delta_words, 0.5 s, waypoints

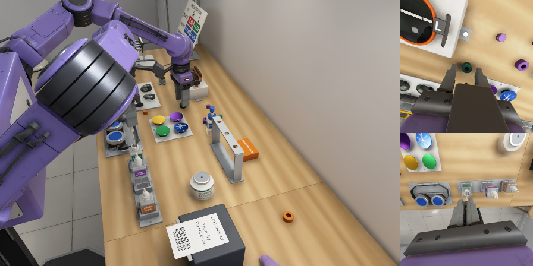R -187 450 638, 2 100 0, 44 0 -90, 10. L -74 594 972, 0 100 0, 45 0 -89, 45. Base. Camera 626, -1 61 79, 100 1 0

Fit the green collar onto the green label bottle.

R down 62 away 1 tipaway 0 close 2 L right 1 down 17 near 1 tipaway 0 B500500500
